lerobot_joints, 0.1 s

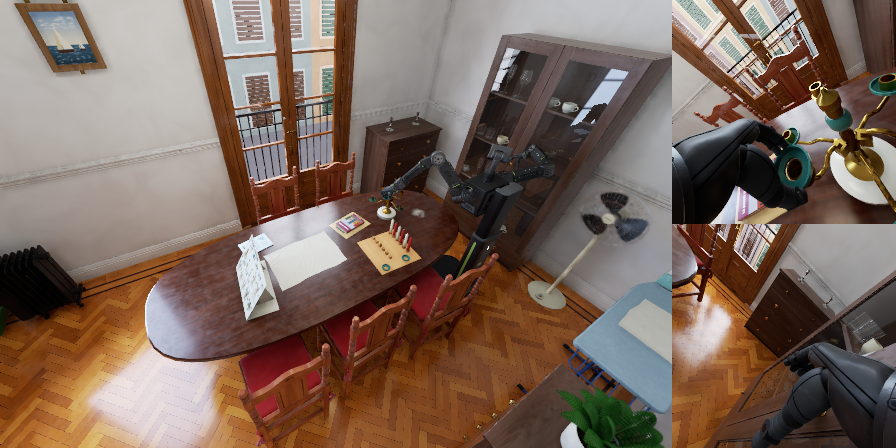R joints 59 134 -67 90 -43 61 133, 215 -645 343, 0 0 -100, 100 0 0, 81, tips 13 -10 103, 18 89 104, 3 90 105, -11 90 102, -24 88 86. L joints 140 13 136 103 -88 -33 -99, 483 494 244, 2 -4 -100, -96 -28 -1, 51, tips 13 -8 105, 20 -71 106, 5 -71 105, -8 -35 47, -18 -35 42. Torso joints 705. Base. Camera -795 1778 1497, 63 -41 -66, -52 -85 3
{"right_j1.pos": 58.6, "right_j2.pos": 134.0, "right_j3.pos": -67.4, "right_j4.pos": 90.2, "right_j5.pos": -42.8, "right_j6.pos": 61.4, "right_j7.pos": 133.3, "right_grip.pos": 100, "right_thumb_x.pos": 12.5, "right_thumb_y.pos": -10.4, "right_thumb_z.pos": 103.3, "right_index_x.pos": 17.8, "right_index_y.pos": 89.0, "right_index_z.pos": 104.3, "right_middle_x.pos": 3.3, "right_middle_y.pos": 89.6, "right_middle_z.pos": 105.3, "right_ring_x.pos": -10.5, "right_ring_y.pos": 89.9, "right_ring_z.pos": 102.2, "right_little_x.pos": -23.6, "right_little_y.pos": 87.9, "right_little_z.pos": 85.7, "left_j1.pos": 139.7, "left_j2.pos": 12.7, "left_j3.pos": 135.6, "left_j4.pos": 103.5, "left_j5.pos": -88.5, "left_j6.pos": -33.2, "left_j7.pos": -98.9, "left_grip.pos": 63, "left_thumb_x.pos": 12.9, "left_thumb_y.pos": -7.6, "left_thumb_z.pos": 104.7, "left_index_x.pos": 19.7, "left_index_y.pos": -71.4, "left_index_z.pos": 105.6, "left_middle_x.pos": 5.2, "left_middle_y.pos": -70.9, "left_middle_z.pos": 105.3, "left_ring_x.pos": -8.2, "left_ring_y.pos": -35.4, "left_ring_z.pos": 47.2, "left_little_x.pos": -18.3, "left_little_y.pos": -35.1, "left_little_z.pos": 42.4, "t1.pos": 704.9, "forward.pos": 0.0, "left.pos": 0.0, "turn_left.pos": 0.0}

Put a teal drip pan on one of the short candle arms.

{"right_j1.pos": 58.6, "right_j2.pos": 134.0, "right_j3.pos": -67.4, "right_j4.pos": 90.2, "right_j5.pos": -42.8, "right_j6.pos": 61.4, "right_j7.pos": 133.3, "right_grip.pos": 100, "right_thumb_x.pos": 12.5, "right_thumb_y.pos": -10.3, "right_thumb_z.pos": 103.3, "right_index_x.pos": 17.8, "right_index_y.pos": 89.0, "right_index_z.pos": 104.3, "right_middle_x.pos": 3.3, "right_middle_y.pos": 89.6, "right_middle_z.pos": 105.3, "right_ring_x.pos": -10.6, "right_ring_y.pos": 89.9, "right_ring_z.pos": 102.2, "right_little_x.pos": -23.6, "right_little_y.pos": 87.8, "right_little_z.pos": 85.8, "left_j1.pos": 138.8, "left_j2.pos": 12.7, "left_j3.pos": 135.6, "left_j4.pos": 103.5, "left_j5.pos": -86.8, "left_j6.pos": -33.6, "left_j7.pos": -100.2, "left_grip.pos": 45, "left_thumb_x.pos": 13.6, "left_thumb_y.pos": -22.9, "left_thumb_z.pos": 103.4, "left_index_x.pos": 19.0, "left_index_y.pos": -63.8, "left_index_z.pos": 105.4, "left_middle_x.pos": 5.3, "left_middle_y.pos": -62.4, "left_middle_z.pos": 104.0, "left_ring_x.pos": -8.3, "left_ring_y.pos": -34.7, "left_ring_z.pos": 48.0, "left_little_x.pos": -18.0, "left_little_y.pos": -35.1, "left_little_z.pos": 42.3, "t1.pos": 704.9, "forward.pos": 0.0, "left.pos": 0.0, "turn_left.pos": 0.0}
